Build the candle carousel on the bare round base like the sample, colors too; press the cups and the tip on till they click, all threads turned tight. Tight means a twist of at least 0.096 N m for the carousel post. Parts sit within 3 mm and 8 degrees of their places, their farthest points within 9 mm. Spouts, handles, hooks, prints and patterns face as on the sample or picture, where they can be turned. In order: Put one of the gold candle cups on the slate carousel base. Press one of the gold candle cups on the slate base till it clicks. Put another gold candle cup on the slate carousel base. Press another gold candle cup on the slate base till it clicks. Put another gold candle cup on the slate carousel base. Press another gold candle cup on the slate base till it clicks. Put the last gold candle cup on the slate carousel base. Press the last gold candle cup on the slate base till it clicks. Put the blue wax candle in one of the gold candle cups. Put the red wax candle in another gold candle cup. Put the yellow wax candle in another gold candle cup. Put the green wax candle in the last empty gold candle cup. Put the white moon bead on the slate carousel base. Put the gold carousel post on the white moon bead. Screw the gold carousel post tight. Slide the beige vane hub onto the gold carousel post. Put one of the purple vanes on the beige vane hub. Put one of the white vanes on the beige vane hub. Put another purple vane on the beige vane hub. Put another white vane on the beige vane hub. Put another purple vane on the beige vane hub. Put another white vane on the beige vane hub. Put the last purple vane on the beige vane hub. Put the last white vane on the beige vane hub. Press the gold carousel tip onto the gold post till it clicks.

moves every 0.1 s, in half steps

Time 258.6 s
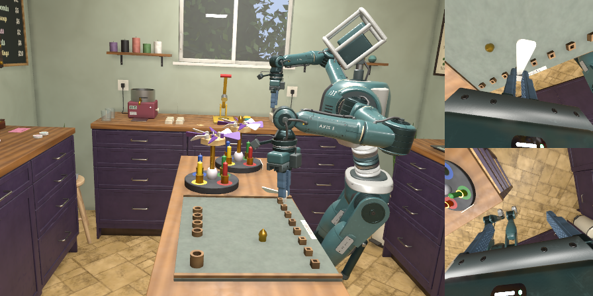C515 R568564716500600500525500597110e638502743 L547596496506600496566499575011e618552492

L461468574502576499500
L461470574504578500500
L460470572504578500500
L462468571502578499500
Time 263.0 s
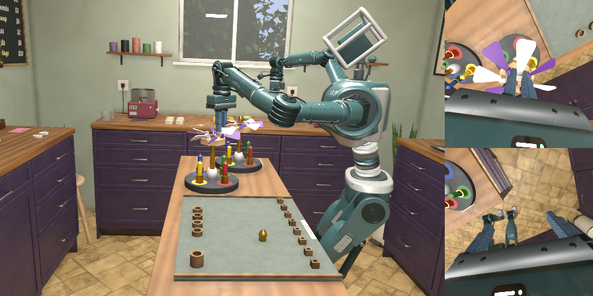C515 R568564716500600500525500597110e638501742 L502569581500600500432500427011e549543531

L497500518 B497509500
L499500524 B496512500
L499500529 B495513500
L499500529 B495514500
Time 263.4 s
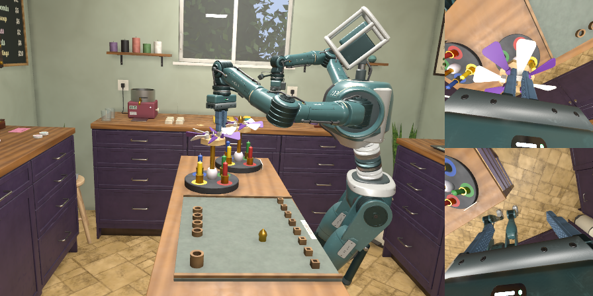C515 R568564710500600500525500597110e638501737 L502569581500600500432500427011e548543529

L498500530 B495514500
L498500530 B496514500
L498500527 B496514500
L499500524 B496512500
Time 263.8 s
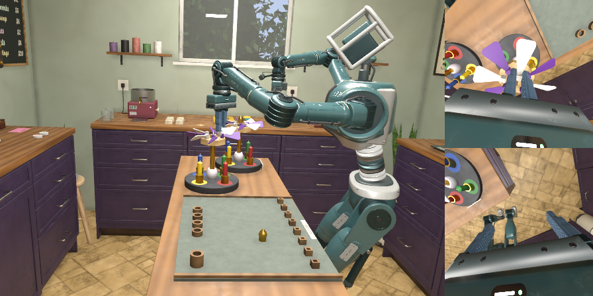C515 R569564704500600500525500597110e638501731 L502569581500600500432500427011e546542528

L499500522 B496510500
L500500519 B497508500
L499500513 B498506500
L499502506
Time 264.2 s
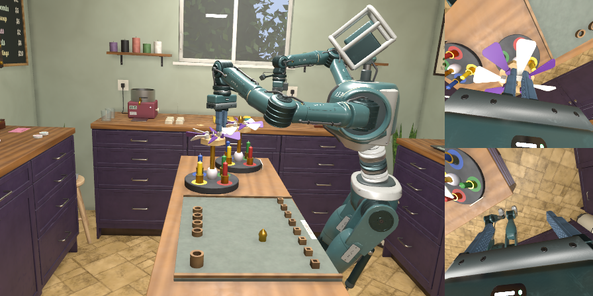C515 R569564700500600500525500597110e639501727 L502569581500600500432500427011e545542527

hold
L501500502
hold
hold
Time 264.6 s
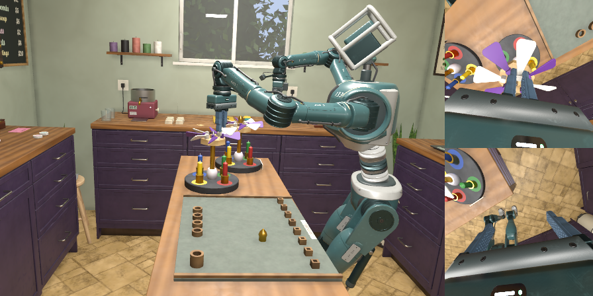C515 R569564700500600500525500597110e639501727 L502569581500600500432500427011e545542527

hold
hold
L497510499500502500500
L495520496e501500494
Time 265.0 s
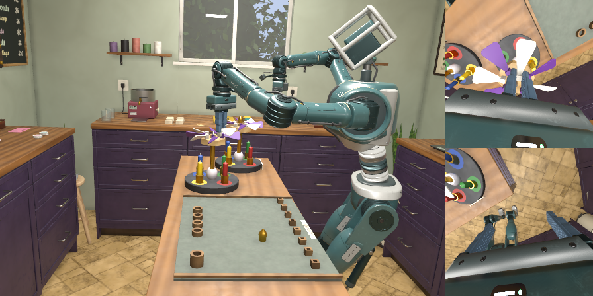C515 R569564700500600500525500597110e639501727 L502571581500600500431500428011e545543527

L497526495e506500487
L499526498e506498487
L501526502e505502490
L500528500e503500493
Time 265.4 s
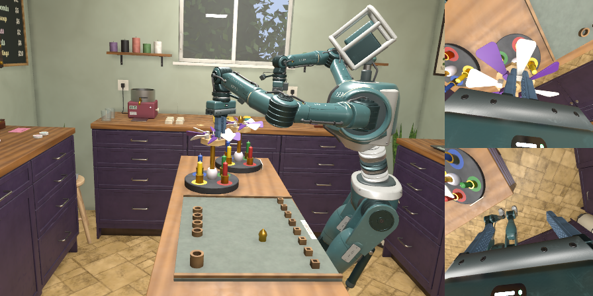C515 R569564700500600500525500597110e639502727 L502575581499600500431499428011e546542525

L500532500e503504493
L500530500e503502493
L502524499
hold
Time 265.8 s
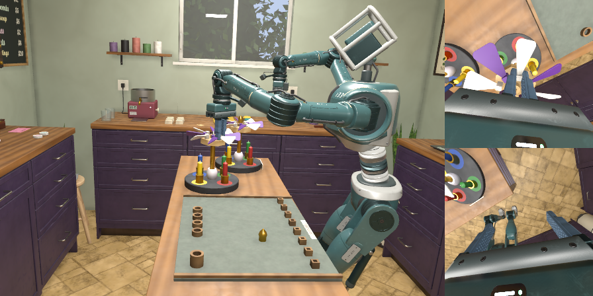C515 R569563700500600500525500597110e639502727 L502577581498600500431499428011e547541523

L500518500500502496500
L500512500
L500506500
L500502500
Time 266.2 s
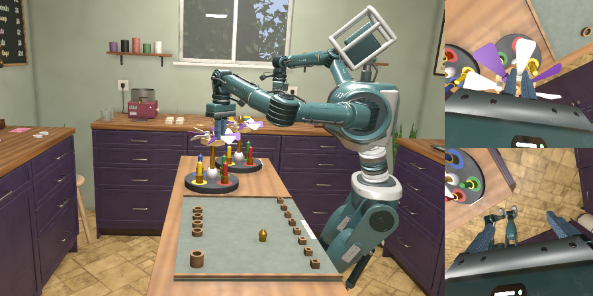C515 R569564700500600500525500597110e639502727 L502577581499600500431500428011e547541524

L500500500
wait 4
L501500502
hold
hold
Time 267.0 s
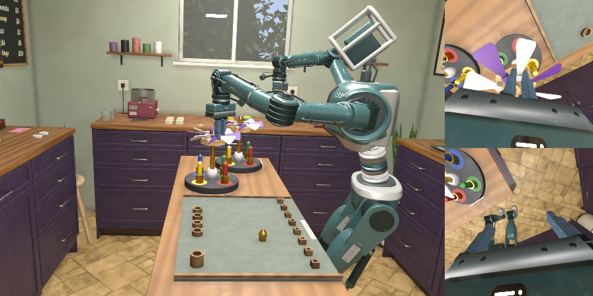C515 R569564700500600500525500597110e639502727 L502577581500600500431500428011e546541524

hold
L501500502500494500500
L502500503500488500500
L502500503
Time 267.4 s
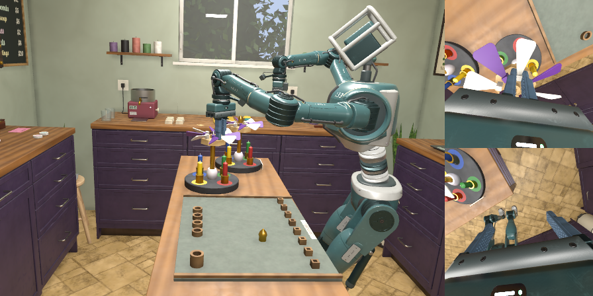C515 R569564700500600500525500597110e639502727 L502577581500600500434500425011e546541524

L501500502500496500510
L501500502500500500503
L500498500
L500484500
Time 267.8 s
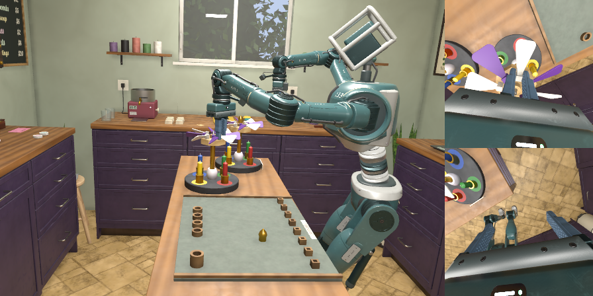C515 R569564700500600500525500597110e639502727 L502577581500600500435500424014e546541524

L499466498500498500500
L502454492500492500500e505468497
L505454478500482500528e511464484
L512468455500464500500e520476461
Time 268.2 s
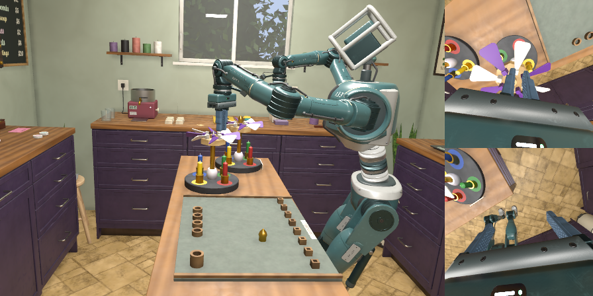C515 R569564700500600500525500597110e639501727 L502568579500600500440500420016e547536523

L519488436500448500500e527494445
L523506420500434500500e536506430
L523516410500424500500
L526524406500422500500
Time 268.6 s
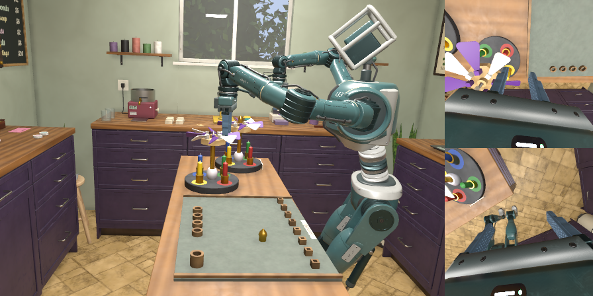C515 R569563700500600500525500597110e639501727 L508569561500600500488500401042e555536510

L526528406500422500500
L526532406497422499500
L528536405497422499500
L529540406499422498500
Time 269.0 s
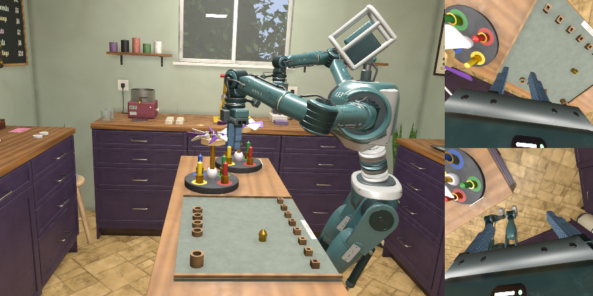C515 R569564700500600500525500597110e639501727 L514576541500600500544500410042e567541495

L528540405500420500500
L526540406498422501500
L527538407498422501500
L527538407500422500500
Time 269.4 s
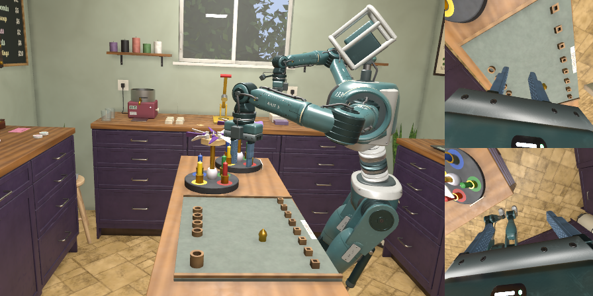C515 R569564700500600500525500597110e639501727 L520585521500600500586500449042e581545485

L528540405499422498500
L528540405499422498500
L527540407498422501500
L527540407498422501500
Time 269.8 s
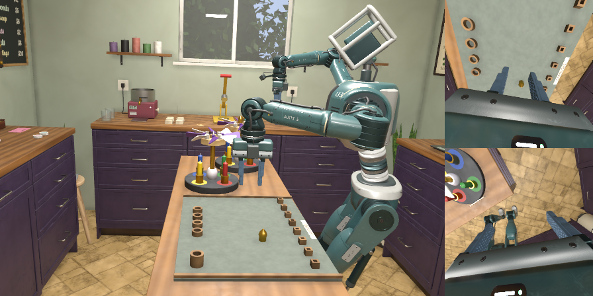C515 R569564700500600500525500597110e639501727 L525592504500600500600500498042e595546479

L527540407498422501500
L525542409500426500500e544504487
Re500504500 L523544417500432500500e535508492
L520546433498444501500
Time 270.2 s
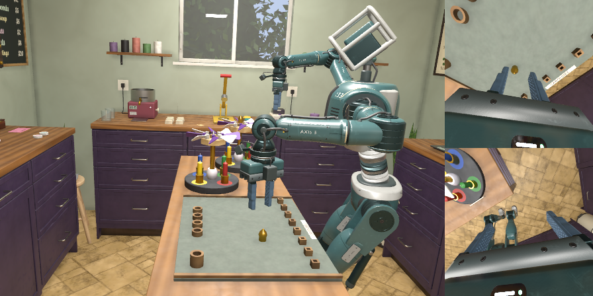C515 R569564700500600500525500597110e639502727 L530601485500600500587499550042e604547477

L514544451498458501500
L511544472499476498500
L503536489
L500522500
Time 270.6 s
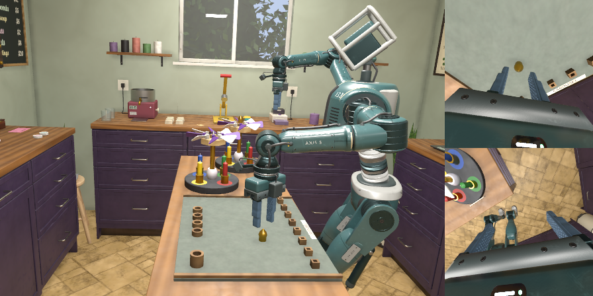C515 R569564700500600500525500597110e639502727 L532610478501600500575499567042e606547476

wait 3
L500500500
hold
hold
L500510500
L501520497501500502500
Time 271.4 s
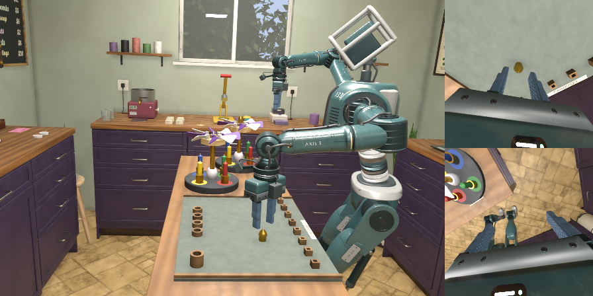C515 R569564700500600500525500597110e639502727 L532611478501600500575500566042e606547476

L501532497
L502538499
L500534500498500501500
L500524500
